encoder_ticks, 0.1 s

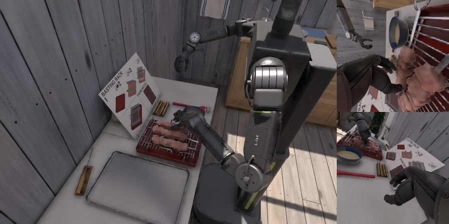R joints 36 70 -53 97 115 -49 -52, 461 -279 151, -6 23 -97, 54 83 16, 30, tips 13 18 104, 18 61 105, 4 61 105, -11 61 102, -23 63 92. L joints -12 39 -24 127 38 -41 -70, 395 122 96, 70 1 -71, -1 100 0, 38, tips 13 -14 105, 21 -65 105, 6 -65 105, -8 -35 49, -18 -34 44. Torso joints 861. Base. Camera 207 840 858, 21 -70 -68, -95 -30 1
2458,2844,1444,3151,3354,1492,1461,30,13,18,104,18,61,105,4,61,105,-11,61,102,-23,63,92,1908,2490,1777,3496,2476,1576,1255,38,13,-14,105,21,-65,105,6,-65,105,-8,-35,49,-18,-34,44,861,0,0,2048

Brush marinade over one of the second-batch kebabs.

2467,2805,1405,3207,3268,1481,1459,30,13,18,104,18,61,105,4,61,105,-11,61,102,-23,63,92,1929,2576,1834,3517,2586,1571,1256,38,13,-15,105,20,-65,105,6,-65,105,-8,-34,52,-18,-33,49,861,0,0,2048
